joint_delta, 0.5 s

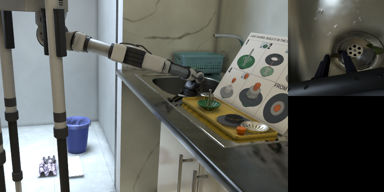R joints 72 79 -104 50 91 -89 -85, 634 -451 678, -26 12 -96, 86 -42 -28, 34. Torso joints 598. Base. Camera -650 -1031 1196, 81 51 -28, 54 -84 4

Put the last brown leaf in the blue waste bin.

R483497501471501494489495 B500500500
